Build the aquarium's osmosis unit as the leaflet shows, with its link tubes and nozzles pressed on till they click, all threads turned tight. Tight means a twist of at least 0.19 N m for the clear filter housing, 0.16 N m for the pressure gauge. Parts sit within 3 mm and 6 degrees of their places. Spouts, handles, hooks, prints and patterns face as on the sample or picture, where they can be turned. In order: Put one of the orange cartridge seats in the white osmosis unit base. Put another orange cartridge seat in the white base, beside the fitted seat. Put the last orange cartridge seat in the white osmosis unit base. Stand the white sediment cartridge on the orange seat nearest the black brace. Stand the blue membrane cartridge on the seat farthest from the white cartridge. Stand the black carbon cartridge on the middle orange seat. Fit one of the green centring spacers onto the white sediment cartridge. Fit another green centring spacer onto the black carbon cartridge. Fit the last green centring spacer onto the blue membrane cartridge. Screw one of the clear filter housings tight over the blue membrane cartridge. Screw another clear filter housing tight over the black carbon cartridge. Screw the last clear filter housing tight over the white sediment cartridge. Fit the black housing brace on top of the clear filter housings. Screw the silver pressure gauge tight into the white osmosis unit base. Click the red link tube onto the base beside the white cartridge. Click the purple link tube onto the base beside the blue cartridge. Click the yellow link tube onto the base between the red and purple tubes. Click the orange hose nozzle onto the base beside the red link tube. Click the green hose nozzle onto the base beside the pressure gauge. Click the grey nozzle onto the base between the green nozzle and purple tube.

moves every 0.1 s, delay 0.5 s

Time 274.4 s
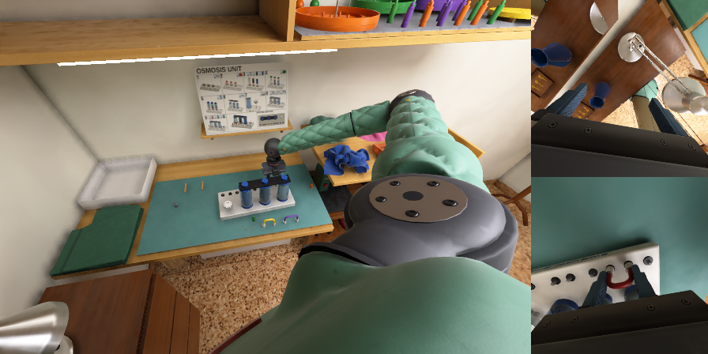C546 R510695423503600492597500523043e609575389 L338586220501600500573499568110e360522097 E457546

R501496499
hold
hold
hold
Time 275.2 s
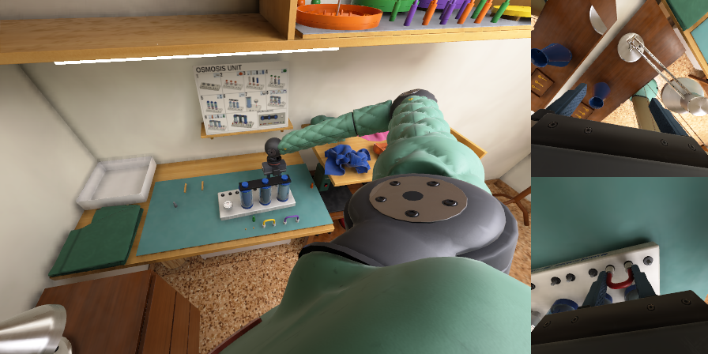C547 R510695421502600491597500523043e610574386 L339585219501600500573500568110e361520094 E457546

hold
hold
R501499499
R501497499
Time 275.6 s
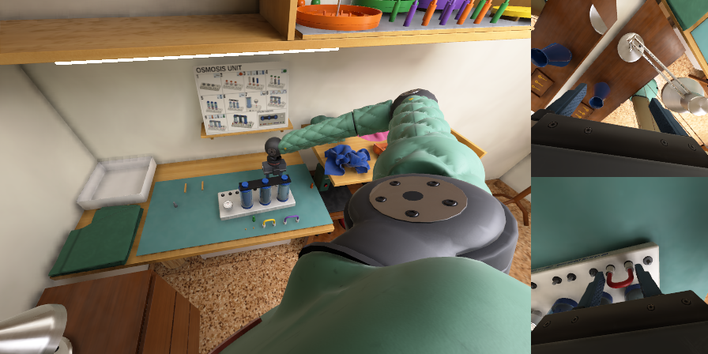C546 R510694421502600491597500523054e610574386 L339585219501600500573500568110e361520095 E457546

R501489499
R501478498
R501463496
R502451494
R505449488
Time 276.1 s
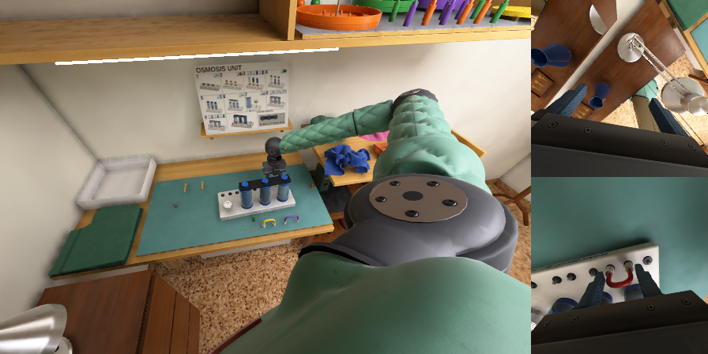C546 R510694421502600491597500523054e611574386 L339585219501600500573500568110e361520095 E457546

R508451482500498500535
R510458476500491500500
R510467473500482501500
R510478474501468502500
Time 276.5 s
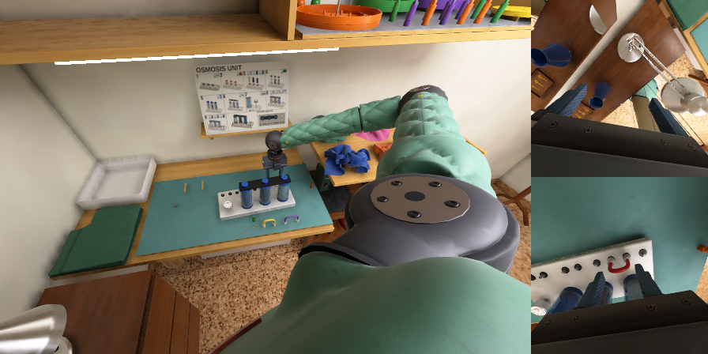C546 R511677419501600492597501523054e616569384 L339585219501600500573500568110e361520095 E457546

R510485476502456503500
R509490477502450504500
R508494478501449503500
R509496479502449502500
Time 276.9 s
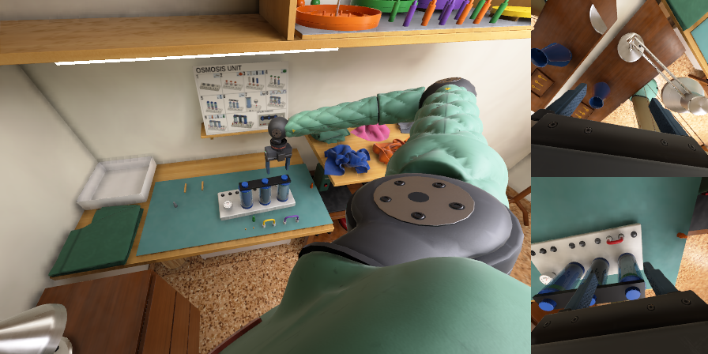C546 R514662411502600492593501537089e625562378 L339585219501600500573500568110e361520095 E457546

R508498480502449502500
R508499481502449502500
R507500481502449501500
R508500480503449500500
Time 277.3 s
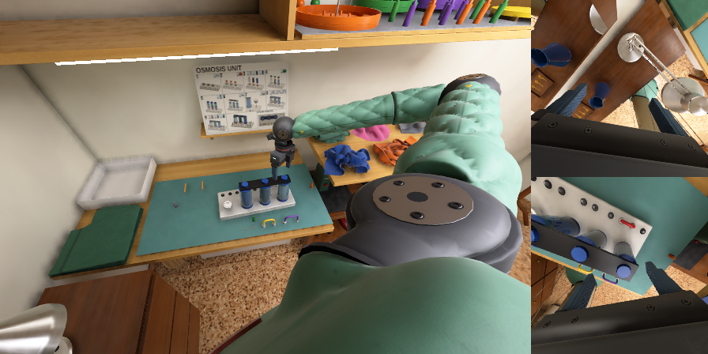C546 R518658401501600496547503588089e632559373 L338585220501600500573500568110e360521095 E457546

R508501481503450500500
R508502481503449499500
R508503480503448498500
R509506479503450498500e505501495 Le495506503
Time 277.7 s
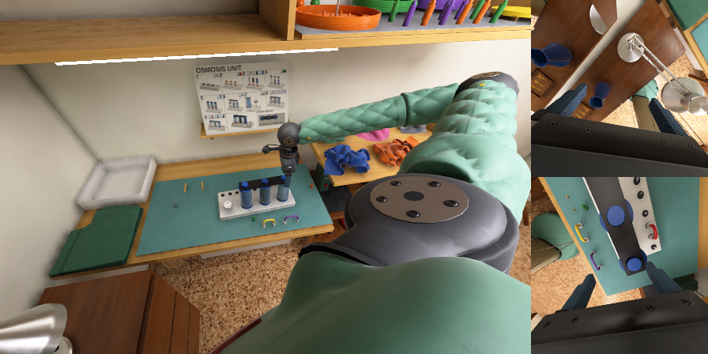C546 R521658392500600501464499593089e636556369 L338585220501600500573500568110e360521095 E457546

R509510478503451498500
R508515476503453498500
R510523476503461497500
R508534480501479498500
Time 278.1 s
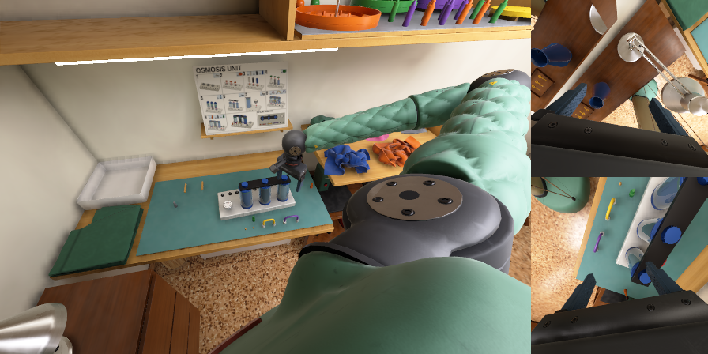C546 R524659385499600505414497551089e639554366 L338585220501600500573500568110e360521095 E457546

R506542486
R503542492500499500500
R501535496
R501523499
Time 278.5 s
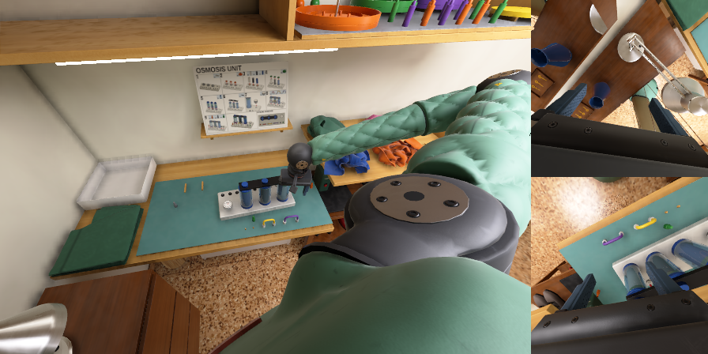C546 R528666376498600509401499488089e641554364 L338585220501600500573500568110e360521096 E457546

R501513499
R501506499
R501503498
hold
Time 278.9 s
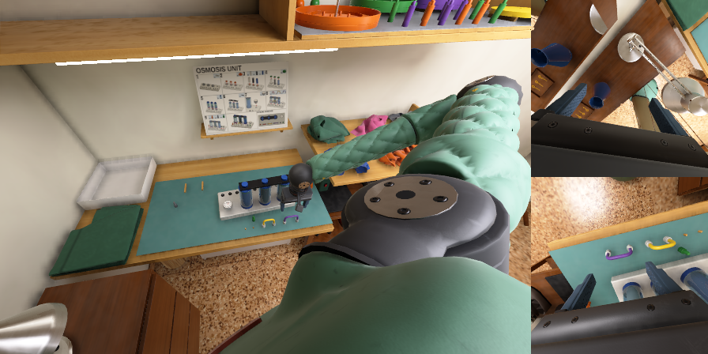C546 R529683372498600509402500482089e636560369 L338586220501600500573500568110e360521096 E457546

hold
hold
hold
R501499500
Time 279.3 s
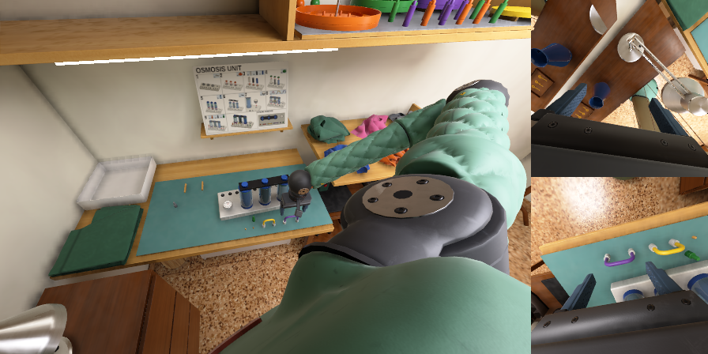C546 R529688372498600509402500482089e634562370 L338585220501600500573500568110e360521096 E457546

hold
hold
hold
R500509499
R499519499
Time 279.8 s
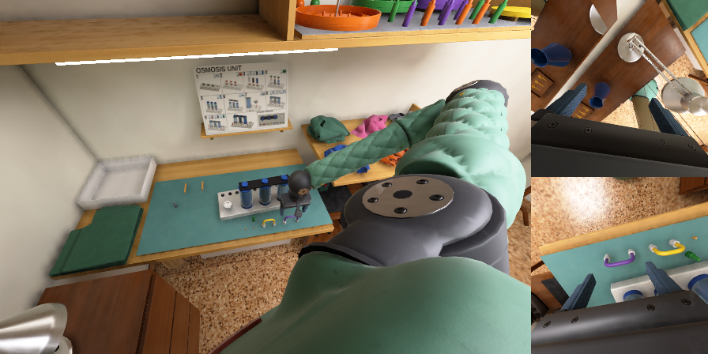C546 R529688372498600509402500482089e634562370 L338586220501600500573500568110e360521096 E457546

R499526499
R500529500
R501523499
R501514499
R501507499
